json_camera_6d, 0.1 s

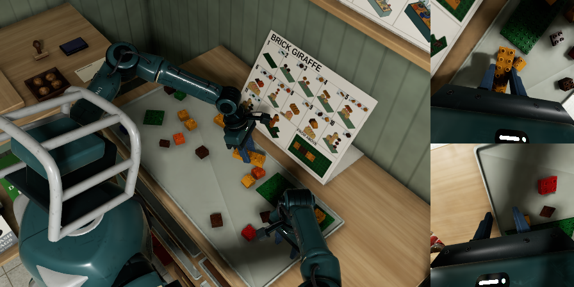R 184 266 1170, 0 65 76, -63 -59 50, 43. L 101 33 1361, 31 72 62, -43 69 -58, 30. Base. Camera 1140, -1 -64 -77
{"right": {"position": [0.184, 0.266, 1.170], "rotation": [-0.773, 0.483, -0.411, -0.634, -0.591, 0.499], "gripper": 0.043}, "left": {"position": [0.101, 0.033, 1.361], "rotation": [0.850, 0.085, -0.520, -0.426, 0.692, -0.583], "gripper": 0.030}, "base": [0.000, 0.000, 0.000]}

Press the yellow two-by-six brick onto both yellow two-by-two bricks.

{"right": {"position": [0.184, 0.266, 1.170], "rotation": [-0.773, 0.483, -0.411, -0.634, -0.591, 0.499], "gripper": 0.043}, "left": {"position": [0.135, 0.056, 1.334], "rotation": [0.805, 0.141, -0.577, -0.511, 0.660, -0.551], "gripper": 0.000}, "base": [0.000, 0.000, 0.000]}
